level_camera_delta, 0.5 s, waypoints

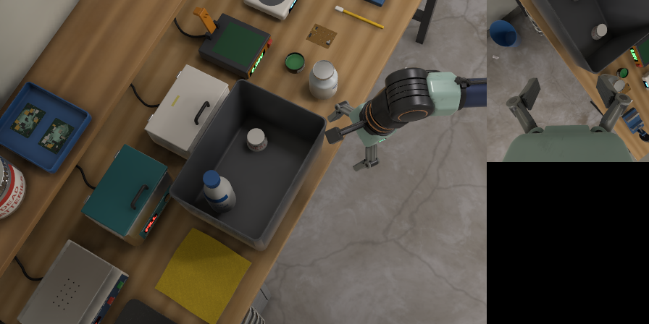R 68 1176 444, -40 91 1, -42 -20 89, 96. Camera 1392, -11 94 33, 99 11 0

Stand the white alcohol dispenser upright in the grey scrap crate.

R521509693472554534500
